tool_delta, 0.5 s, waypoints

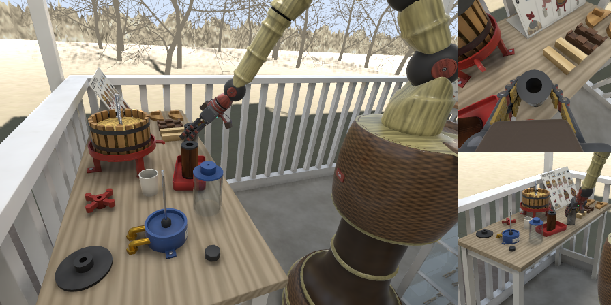R -140 410 950, -63 76 19, 30 1 95, 55. Camera 492, 3 45 89, 100 -6 0

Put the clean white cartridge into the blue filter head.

R557483427502500498491
